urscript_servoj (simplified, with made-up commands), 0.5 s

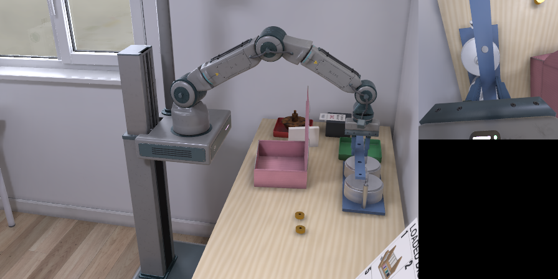R joints 10 53 11 71 -11 57 -88, 699 -43 164, 0 -1 -100, -100 -1 0, 31. Torso joints 597. Base. Camera 634 -1629 958, -27 86 -43, 96 27 -5
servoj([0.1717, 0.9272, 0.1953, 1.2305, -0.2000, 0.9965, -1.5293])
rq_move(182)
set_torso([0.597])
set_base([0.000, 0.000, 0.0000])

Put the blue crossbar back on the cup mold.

servoj([0.1161, 1.0005, 0.1947, 1.1209, -0.2034, 1.0295, -1.4915])
rq_move(205)
set_base([0.000, 0.000, 0.0002])
